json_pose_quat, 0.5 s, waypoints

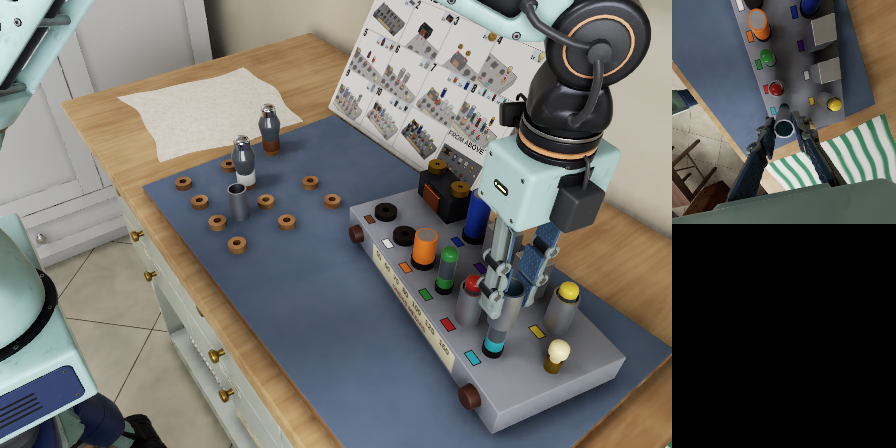R 491 -315 167, 0 0 -100, 98 -21 0, 29. Base. Camera 117 -523 600, 44 61 -66, 81 -59 0
{"arm": {"position": [0.491, -0.315, 0.167], "rotation": [0.002, -0.778, -0.629, 0.000], "gripper": 0.029}, "base": [0.000, 0.000, 0.000]}

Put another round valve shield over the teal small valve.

{"arm": {"position": [0.491, -0.315, 0.129], "rotation": [0.001, -0.778, -0.628, 0.000], "gripper": 0.001}}
